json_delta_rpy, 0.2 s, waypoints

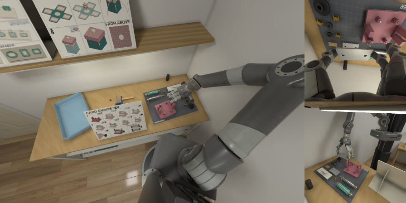R 566 136 179, 21 24 -95, -70 72 3, 99, tips 0 -64 176, 30 95 176, 0 58 178, -30 94 176. Base. Head 20 61. Camera 2 179 977, 46 17 -87, 35 -94 0

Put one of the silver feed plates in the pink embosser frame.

{"arm": {"position": {"x": -50.7, "y": 15.4, "z": -0.3}, "rotation": {"roll": -0.2, "pitch": 0.5, "yaw": 0.8}, "grip": 0.55, "thumb": {"thumb_x": 0.0, "thumb_y": 11.2, "thumb_z": 0.4}, "index": {"index_x": 0.0, "index_y": -0.2, "index_z": 0.1}, "middle": {"middle_x": 0.0, "middle_y": -17.8, "middle_z": -0.9}, "ring": {"ring_x": 0.0, "ring_y": -0.2, "ring_z": 0.1}}}
